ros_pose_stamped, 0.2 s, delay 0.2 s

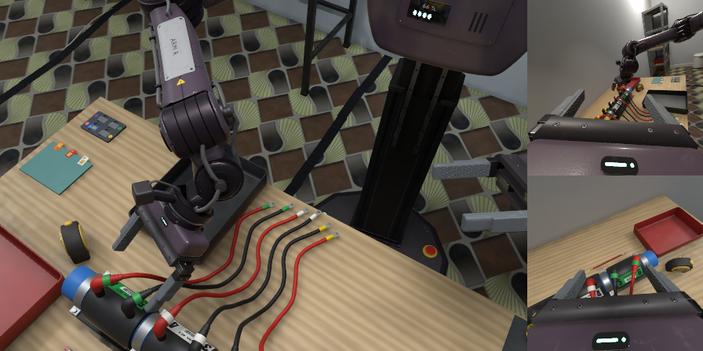R 650 -312 194, 61 -40 -68, -55 -83 -1, 110. L 463 77 370, 41 -91 -7, -85 -36 -39, 110. Camera 889 -1 875, -56 -24 -79, -39 92 0
right_pose: {position: {x: 0.6501, y: -0.3117, z: 0.1937}, orientation: {x: 0.877, y: -0.267, z: 0.383, w: 0.111}}
right_gripper: {position: 0.1100}
left_pose: {position: {x: 0.4626, y: 0.0773, z: 0.3701}, orientation: {x: 0.525, y: -0.510, z: 0.635, w: 0.249}}
left_gripper: {position: 0.1100}

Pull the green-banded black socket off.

right_pose: {position: {x: 0.6500, y: -0.3048, z: 0.1864}, orientation: {x: 0.877, y: -0.268, z: 0.382, w: 0.113}}
left_pose: {position: {x: 0.4624, y: 0.0772, z: 0.3702}, orientation: {x: 0.525, y: -0.510, z: 0.635, w: 0.248}}
